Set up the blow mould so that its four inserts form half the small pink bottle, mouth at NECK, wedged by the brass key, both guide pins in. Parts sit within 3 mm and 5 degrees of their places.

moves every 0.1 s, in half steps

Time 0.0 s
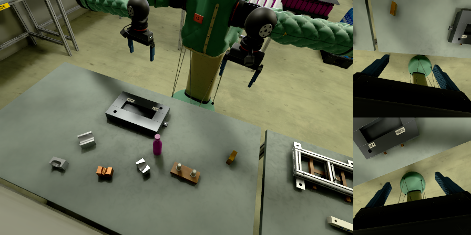C552 R471632447500600500413500549110e387603537 L571611388500600500413500549110e694573413

R499498503 L499496503
B502500500
B506500500
L499498503 B511500500
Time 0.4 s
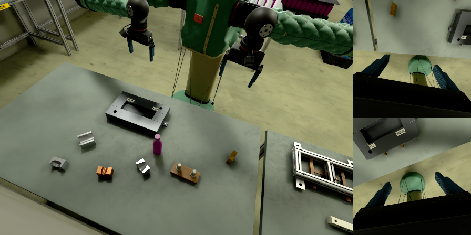C552 R471632446500600500413500549110e387603536 L570610386500600500413500549110e693573412

B516500500
B521500500
B525500500
B529500500
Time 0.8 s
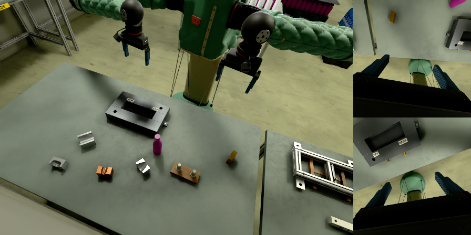C552 R466632437500600500413500549110e383603529 L565611378500600500413500549110e688573404

B531500500
B532500500
B533500500
L500496504 B532500500
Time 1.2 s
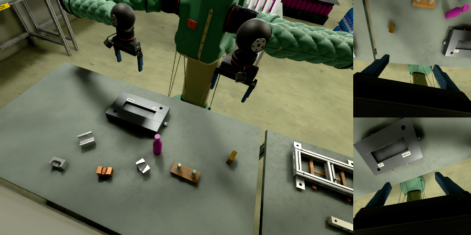C552 R459632425500600500413500549110e376603517 L559611366500600500413500549110e682573392

B531500500
B528500500
B524500500
B520500500
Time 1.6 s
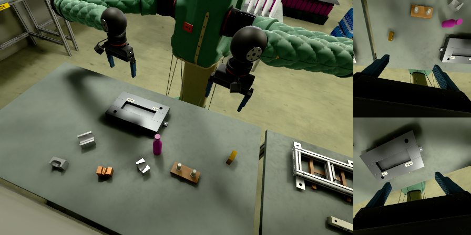C552 R453632415500600500413500549110e370603506 L553611355500600500413500549110e676573382

B515500500
B509500501
hold
hold
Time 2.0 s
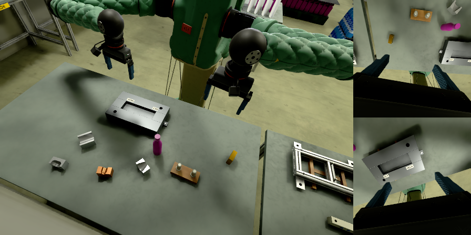C552 R452632412500600500413500549110e368603502 L552611353500600500413500548110e675573378

hold
hold
hold
R496506484500512500500 L498498501
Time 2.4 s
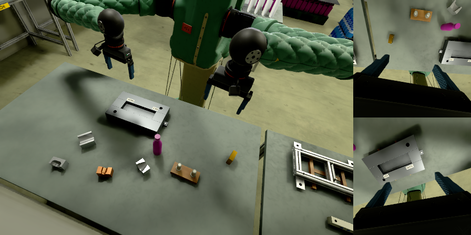C552 R452632411500600500413500550110e368603502 L552611353500600500412500548110e674573378

R497510467500528500493
R496518443500548500500
R494526422500564500488
R493530414498572501500
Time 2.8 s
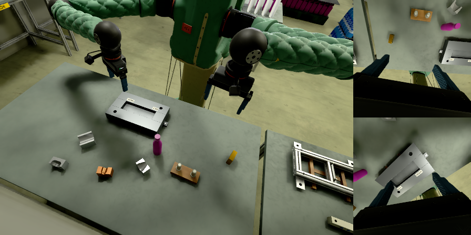C552 R451637397500600501439499579098e371604494 L552611353500600500413500548110e674573378

R492532411498576501495
R494534410498578501500
R494534410498578501495e535514436
R494534410498580501500e538514435
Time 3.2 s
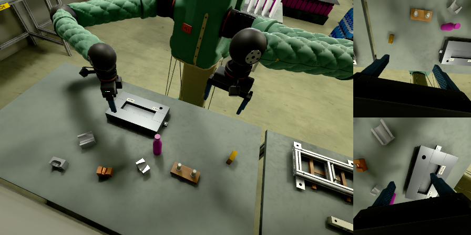C552 R449645377500600501493499600088e378607481 L552611353500600500413500548110e674573378

R492536411498578501495e538518439
R494536410498578501500
R494536410498580501496
R493536408498580501500
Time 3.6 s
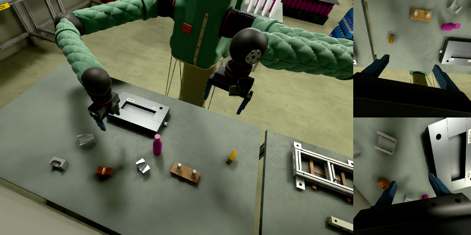C552 R448654357500600501551499586079e386610468 L552611353500600500413500548110e674573378

R491534409496578502500
R492530411496576502500
R493528408498578501500
R493530408498578501500
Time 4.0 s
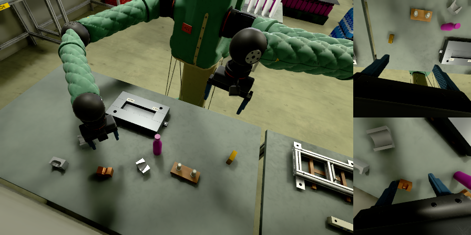C552 R446661336500600501590499544079e397613455 L552611353500600500413500548110e674573378

R494532410498576501497
R494538422498568501497
R495544439498556501497
R495542461496536502500
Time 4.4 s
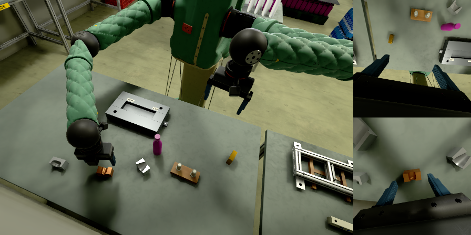C552 R445671320501600501600499498076e410617443 L552611353500600500413500548110e674573378

R497530482496518502500
R498514496
hold
R499498503
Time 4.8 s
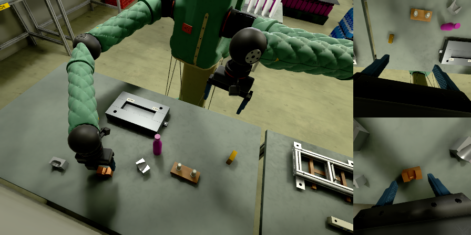C552 R445674318500600500600500494076e412619442 L552611353500600500413500548110e674573378

hold
hold
hold
R498494505
R498492505
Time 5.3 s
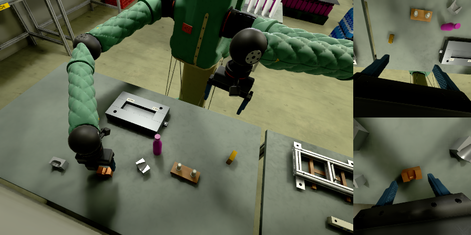C552 R445674318500600500600500494076e412619442 L552611353500600500412500548110e674573378

hold
hold
hold
R499512503
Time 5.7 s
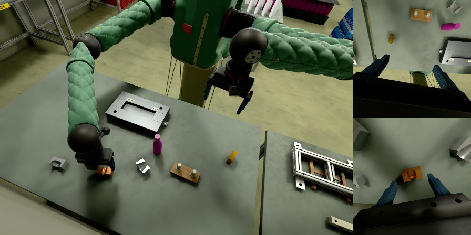C552 R445674318500600500600500494076e412619442 L552611353500600500413500548110e674573378

R499526503
R499534503500502500500
R501532502
R501524502
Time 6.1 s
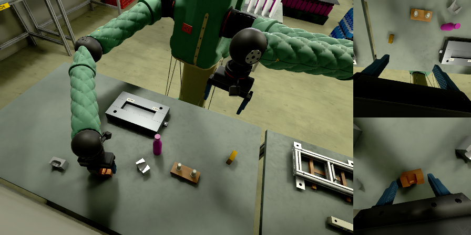C552 R445681318500600500600500493076e413622442 L552611353500600500413500548110e674573378

R500512504
R500504504
hold
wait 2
R499496503500500500460
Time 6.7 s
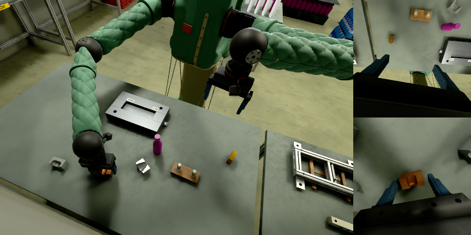C552 R445683318500600500600500493076e413623442 L552611353500600500413500548110e674573378

R499498503500500500460
R499498503500500500460
R502498504500500500460
R500496504500500500490
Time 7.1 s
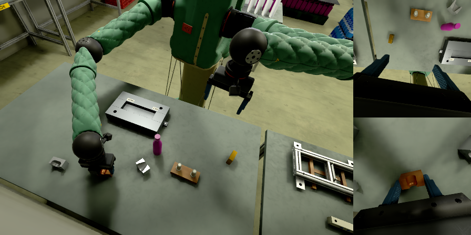C552 R445683318500600500600500493056e413623442 L552611353500600500413500548110e674573378

R500496504500500500490
R499496503500500500490
hold
hold
R500480504500498500500
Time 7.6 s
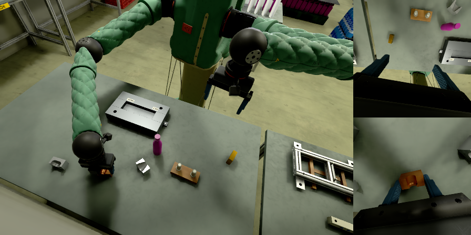C552 R445683318500600500600500493056e413623442 L552611353500600500413500548110e674573378

R500462504500496500500
R501434513500488500500
R502414527500478500500
R505408554497466499500
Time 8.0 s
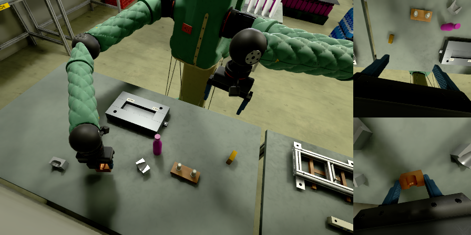C552 R445672321500600501600500502056e410618444 L552611353500600500413500548110e674573378

R506426579499458498500
R507444603500454500500
R511464617502454499500
R512480620502454499500
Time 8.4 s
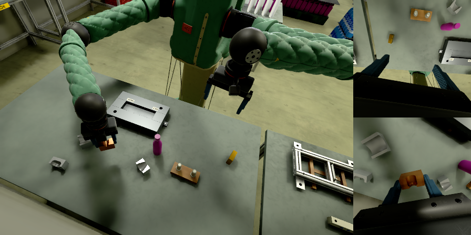C552 R447660341500600500594501535056e395614457 L552611353500600500413500548110e674573378

R511486623502454499500
R513490627502454499500
R514494624501454497500
R512498625501454497500
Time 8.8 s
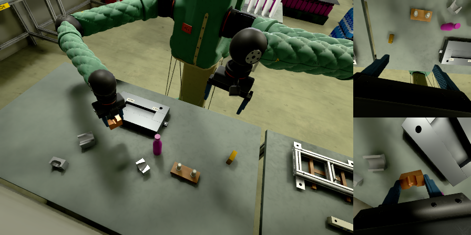C552 R450659367500600500576500564056e382615474 L552611353500600500412500548110e675573378

R511500623500454500500
R512504620500454500500
R512510614502454499500
R509522596502460499500
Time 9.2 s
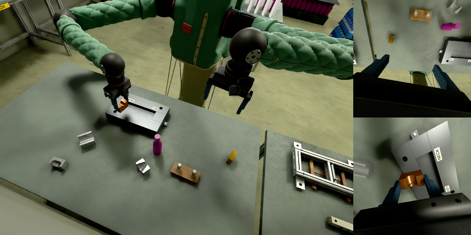C552 R453661393500600499550500587056e373616491 L552611353500600500413500548110e675573378

R505528571502468499500
R504530548502480499500
R502524525500492500500
R501514513
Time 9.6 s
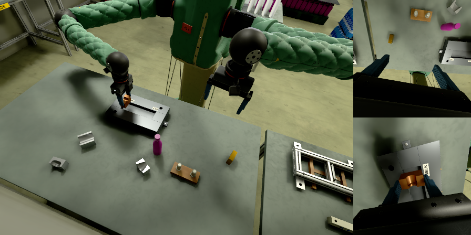C552 R454668403500600500536500593056e371620498 L552611353500600500412500548110e675573378

R500500506500498500500
R501494502
hold
hold
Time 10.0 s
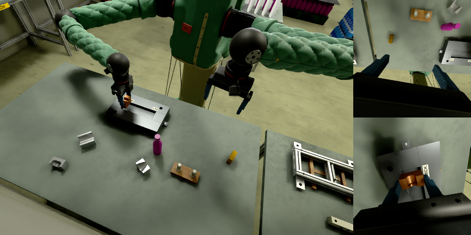C552 R454668404500600500535500594056e371620498 L552611353500600500413500548110e675573378

hold
R499496503
R499500503
R497504503
R497504503
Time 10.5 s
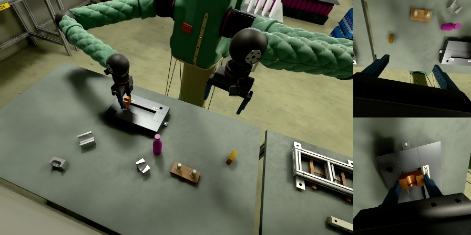C552 R454670404500600500535500594056e371621498 L552611353500600500413500548110e675573378

R500504504
R500506504
R499506503
R499506503
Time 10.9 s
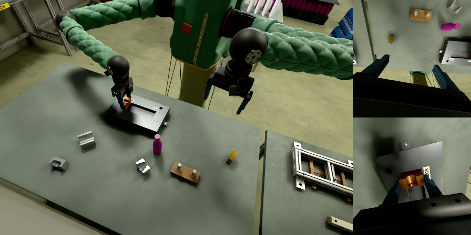C552 R454672404500600500535500594056e371622499 L552611353500600500413500548110e675573378

R499506503
R499506503e502502495
R497504503e502500495
R497504503
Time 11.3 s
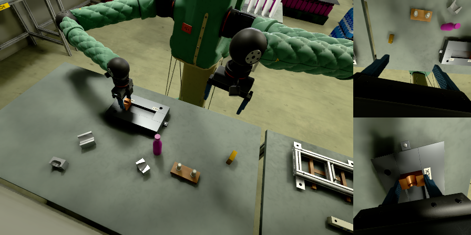C552 R453674404500600500535500594056e371622499 L552611353500600500413500548110e675573378

R497504503
R497504503
R497504503
R497506503
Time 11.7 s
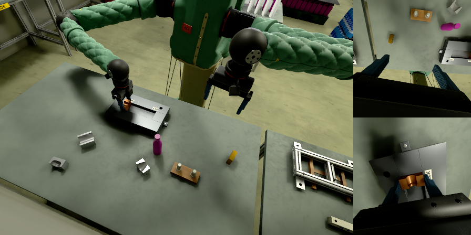C552 R453676404500600500535500594056e370623499 L552611353500600500413500548110e674573378

hold
R497498503
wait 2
R499498503500500500515
hold
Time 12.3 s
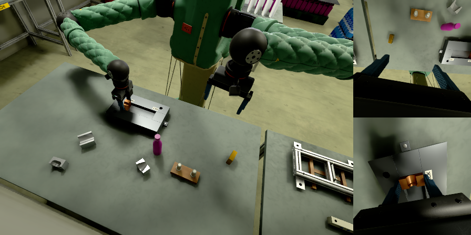C552 R453677404500600500535500594059e370623500 L552611353500600500413500548110e674573378

hold
hold
hold
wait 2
R500480504
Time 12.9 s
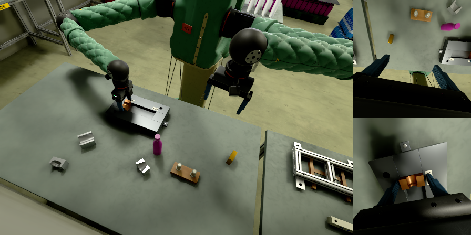C552 R453677404500600500535500594071e370623500 L552611353500600500413500548110e674573378

R498464501498502501500
R497456482498512501500
R499458460500526500506
R502466430502546499500
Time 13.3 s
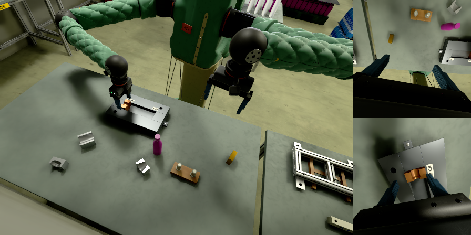C552 R453669400500600500544500590072e371620496 L552611353500600500412500548110e675573378

R505476405500564500500
R510486392500574500500
R515490393500578500500e551498408
R524494393500580500500e559500405
